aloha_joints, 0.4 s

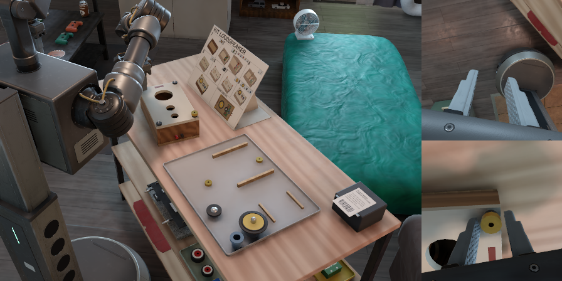R joints 114 -11 -131 78 -49 31 -148, 558 11 919, 0 0 -100, 51 86 0, 33. L joints 144 56 -131 125 -80 26 -30, 402 400 1052, 0 0 -100, -3 -100 0, 36. Torso joints 694. Base. Camera -653 -958 1892, 68 36 -64, 48 -88 1
[2.513, 0.979, -2.282, 2.190, -1.393, 0.456, -0.531, 0.33, 1.984, -0.185, -2.292, 1.360, -0.848, 0.547, -2.578, 0.30, 0.694, 0.000, 0.000, 0.000]

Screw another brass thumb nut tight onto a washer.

[2.513, 0.979, -2.282, 2.190, -1.393, 0.456, -0.531, 0.33, 1.989, -0.187, -2.300, 1.367, -0.835, 0.548, -2.619, 0.23, 0.694, 0.000, 0.000, 0.000]
